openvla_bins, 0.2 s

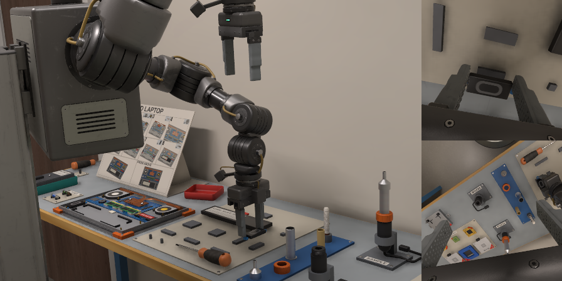R 64 -141 1313, 6 97 23, -39 -19 90, 110. L 104 226 1656, 7 97 23, 73 -20 65, 55. Base. Camera 1457, -6 -97 -23

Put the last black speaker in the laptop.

128 128 128 128 128 128 255 128 124 127 128 128 127 116 128 128 128
